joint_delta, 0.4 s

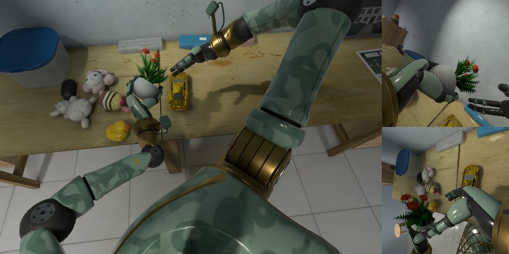R joints 171 52 -41 97 28 -51 10, 364 -329 997, 28 94 -19, 54 -32 -78, 81, tips 13 -11 103, 18 89 104, 3 89 105. L joints 76 -20 65 78 159 -70 -169, 396 -251 981, 31 -94 -11, -94 -29 -20, 47, tips 13 -9 104, 18 -69 105, 3 -67 105. Torso joints 676. Camera 95 -55 1396, 28 -35 -89, -78 -63 0

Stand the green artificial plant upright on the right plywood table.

R499453380672796528294500t500499500i500500500m500500500 L498498499497499500501485t504466493i499525495m500511497 T501
